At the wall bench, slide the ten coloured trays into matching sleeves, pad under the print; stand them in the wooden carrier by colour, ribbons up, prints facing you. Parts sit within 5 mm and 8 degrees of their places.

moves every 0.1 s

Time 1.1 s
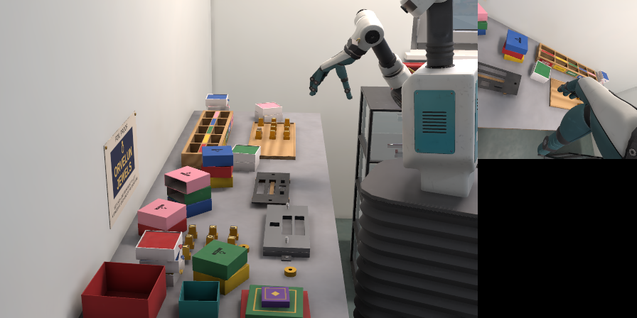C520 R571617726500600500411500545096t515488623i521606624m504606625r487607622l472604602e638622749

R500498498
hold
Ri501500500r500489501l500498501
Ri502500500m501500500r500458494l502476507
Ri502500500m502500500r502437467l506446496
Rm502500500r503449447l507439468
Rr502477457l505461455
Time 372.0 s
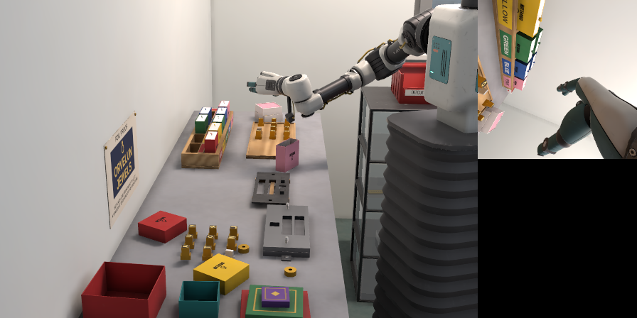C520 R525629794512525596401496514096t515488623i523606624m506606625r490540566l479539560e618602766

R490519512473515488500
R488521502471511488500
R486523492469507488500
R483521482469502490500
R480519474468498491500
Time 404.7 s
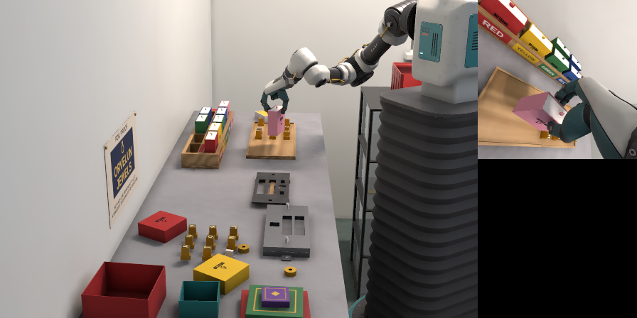C520 R533647790511595529407500536031t513525624i523571625m506571625r490543556l478542551e607618822

B480465518
B481467517
B482469517
Rt502512498m500493498 B484471515
B485474514
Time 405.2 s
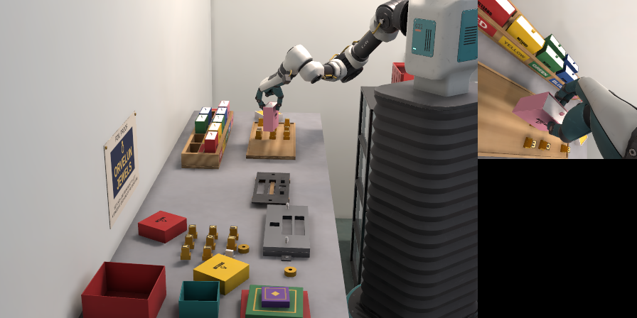C520 R529647802509595530405500530031t513525624i523570625m506571625r490543556l478542551e601618838

B486477512
B488479511
B490482509
B492486508
B493489506
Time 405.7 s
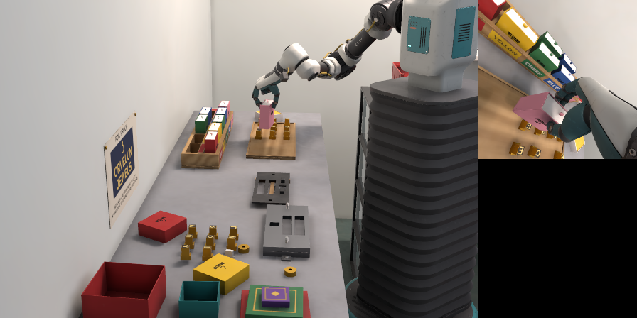C520 R526647809508595530404500526031t514524624i523570625m506571625r490543556l478542551e597618848

B495492504
B497495502
hold
hold
hold
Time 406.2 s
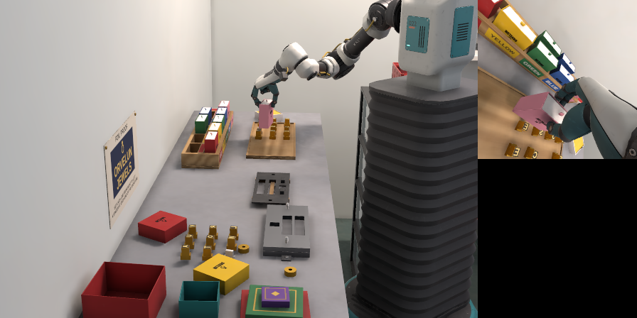C520 R525647811508595530403500526031t514524624i523570625m506571625r490543556l478542551e596618850

R497491495499501503500
R493482494499502507500
R482473497499502512500
R471471501501502514500
R458475510504500513500t502513497i500493499
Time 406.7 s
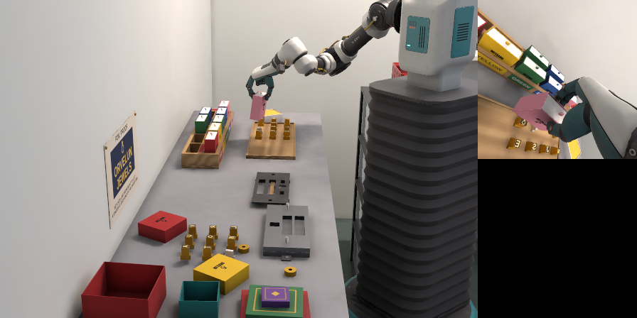C520 R518638810494595529405486528031t514524624i523570625m506571625r490543556l478542551e592615851

R451484518507498510500
R449490527510497507500
R450495532511496504500
R453497537511495502500
R457499541511495500500
